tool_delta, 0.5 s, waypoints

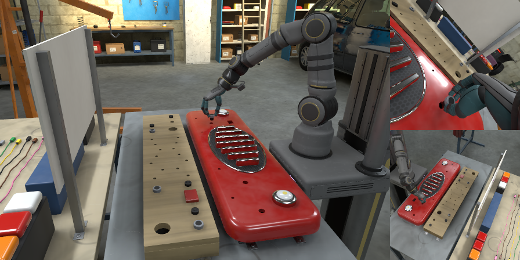R 67 412 1085, 0 100 0, -99 0 -17, 16, tips 12 24 105, 19 52 106, 4 52 105. Base. Camera 1374, 0 41 91, 100 0 0

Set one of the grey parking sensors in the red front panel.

R499501514500500500485t502512497i499492497m500496499 B500500500
